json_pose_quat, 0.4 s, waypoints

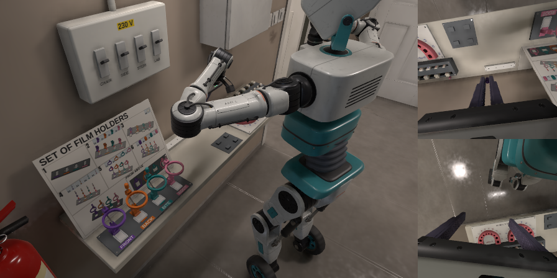R 289 -200 222, 0 0 -100, 0 100 0, 128. L 387 335 194, 38 13 -92, -33 95 0, 12. Base. Camera -410 842 795, 63 -45 -63, -57 -82 2
{"right": {"position": [0.289, -0.200, 0.222], "rotation": [0.000, 0.000, -1.000, -0.001], "gripper": 0.128}, "left": {"position": [0.387, 0.335, 0.194], "rotation": [0.203, -0.162, 0.965, 0.032], "gripper": 0.012}, "base": [0.000, 0.000, 0.000]}

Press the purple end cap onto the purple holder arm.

{"right": {"rotation": [0.000, 0.000, -1.000, 0.000]}, "left": {"position": [0.326, 0.470, 0.194], "rotation": [0.176, -0.164, 0.970, 0.033], "gripper": 0.000}}
